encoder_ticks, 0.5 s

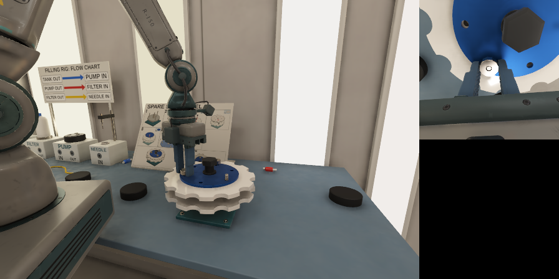R joints 34 19 -29 137 20 28 145, 224 -289 982, 0 1 -100, -70 -71 0, 25. Torso joints 600. Base. Camera -269 -328 1172, 97 -5 -23, -6 -100 -2
2436,2264,1715,3609,2275,2366,3695,25,600,0,0,2048

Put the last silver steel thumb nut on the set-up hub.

2421,2248,1698,3606,2257,2383,3713,37,600,0,0,2048
